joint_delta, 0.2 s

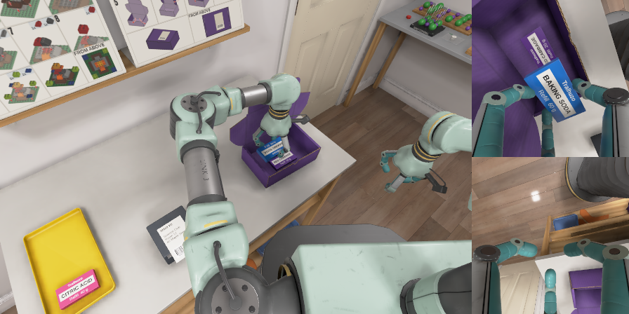R joints 97 60 -103 130 112 -96 20, 399 -269 953, 9 0 -100, 17 98 2, 44, tips 0 -30 132, 26 15 133, -26 15 132. L joints 91 17 -101 79 122 -96 123, 559 69 925, -1 0 -100, -84 -54 1, 56, tips 0 45 146, 24 -21 143, -24 -21 144. Torso joints 386. Base. Camera -3 224 1624, 59 -4 -80, -3 -100 2

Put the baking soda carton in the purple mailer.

R500500500501500500500501t500500500i501500499m499500500 L466409514349488503433484t500484496i497509498m504509498 B500500500
